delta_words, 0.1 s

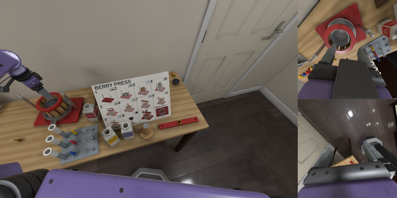R 706 368 260, 0 100 0, -15 0 -99, 94. L -567 509 401, 0 100 0, 86 0 -51, 69. Base. Head 6 54. Camera 722, 0 81 58, 100 0 0

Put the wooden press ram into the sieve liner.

R right 1 down 1 near 1 tipaway 0 L right 76 up 29 near 20 tipaway 0 B500500500
